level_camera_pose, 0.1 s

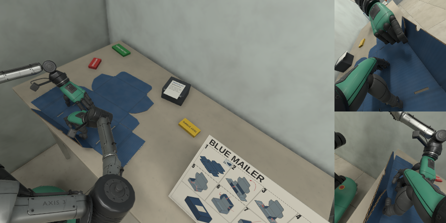R -292 740 463, -20 98 -6, -80 -13 58, 27, tips 15 18 106, 16 76 107, 6 44 74, -10 40 66, -21 39 60. L -325 761 603, 3 100 -2, -89 4 45, 96, tips 15 13 122, 21 -106 124, 4 -107 125, -13 -107 122, -28 -104 102. Base. Camera 775, 10 76 64, 99 -13 0
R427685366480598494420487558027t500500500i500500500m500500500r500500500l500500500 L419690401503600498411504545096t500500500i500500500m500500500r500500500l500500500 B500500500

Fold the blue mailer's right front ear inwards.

R429679366481598497419487558027t501499500m500500499 L419694401501600498410502544089t500492502m496499501
